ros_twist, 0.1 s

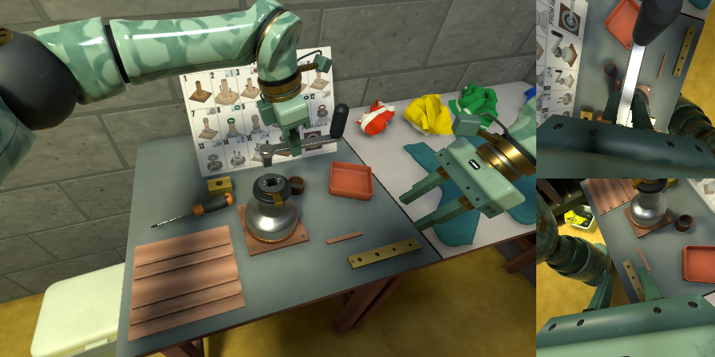R 463 -212 954, -10 57 -81, 99 16 -1, 44. L 587 -2 978, 9 -21 -97, -92 -38 0, 21. Base. Head 6 46. Camera 180 8 1296, 69 7 -72, 10 -100 0

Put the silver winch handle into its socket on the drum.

right_twist: {linear: {x: 0.000, y: 0.000, z: 0.000}, angular: {x: 0.00, y: 0.00, z: 0.00}}
right_gripper: {position: 0.044}
left_twist: {linear: {x: -0.053, y: -0.022, z: -0.001}, angular: {x: 0.00, y: 0.00, z: 0.00}}
left_gripper: {position: 0.011}
cmd_vel: {linear: {x: 0.000, y: 0.000}, angular: {z: 0.00}}
head: {pan: 0.00, tilt: 0.00}
